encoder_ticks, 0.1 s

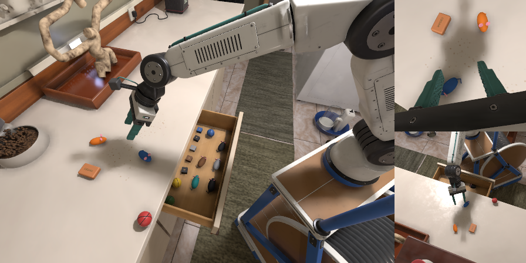R joints -56 34 80 26 36 138, 635 668 1031, 7 57 -82, 99 -15 -1, 56. Camera 227 644 1476, 53 -29 -80, -46 -89 1
1410,2439,2956,2343,2460,3615,56

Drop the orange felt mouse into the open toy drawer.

1407,2524,2830,2260,2495,3686,56
